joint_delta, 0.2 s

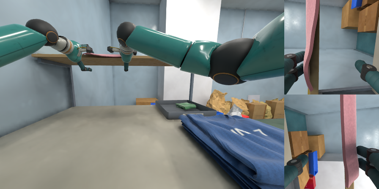R joints 94 21 -40 75 -1 -65 58, 769 26 345, 98 9 -18, 18 -2 98, 80, tips 0 -49 146, 12 48 147, -12 49 147. L joints 72 42 -12 89 25 -52 24, 775 227 344, 97 -17 -16, -16 2 -99, 80, tips 0 49 145, 12 -48 147, -12 -48 147. Torso joints 424. Base. Head -6 9. Camera 194 -10 236, 98 -10 -15, -10 -99 0

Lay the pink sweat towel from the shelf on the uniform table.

R500499500501500497500496t500500500i500497500m500494500 L499500500502500497501485t500500500i500506500m500506500 B500500500
